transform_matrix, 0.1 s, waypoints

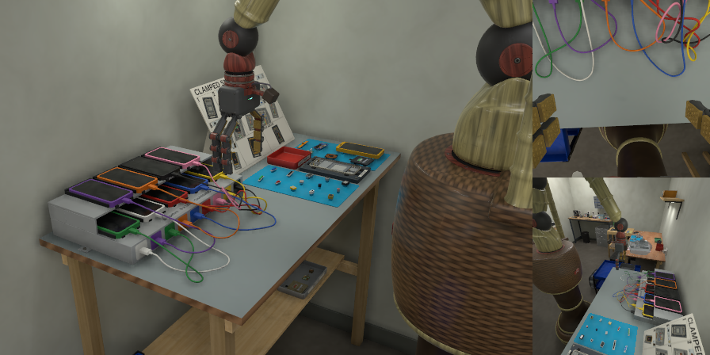R 552 68 217, 0 -1 -100, -1 -100 1, 132. Base. Camera -38 994 662, 45 -80 -40, -87 -50 1
matrix: 1.000 -0.013 -0.004 0.552 -0.013 -1.000 -0.007 0.068 -0.004 0.007 -1.000 0.217; gripper: 0.132
base: 0.000 0.000 0.000

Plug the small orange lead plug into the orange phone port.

done
